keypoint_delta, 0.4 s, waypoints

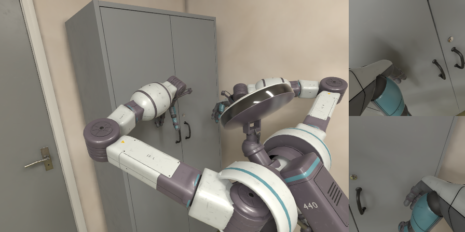R 243 361 1297, -44 90 5, -9 -10 99, 42, tips 21 27 153, 30 89 155, 6 89 155. L -66 316 1083, 0 100 0, 68 0 -73, 119, tips 22 14 152, 30 -130 154, 6 -130 154. Camera 1480, -2 24 97, 100 9 0

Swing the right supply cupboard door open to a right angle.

R451550475455477528483482513t500502500i500498500m500498500 L500500500
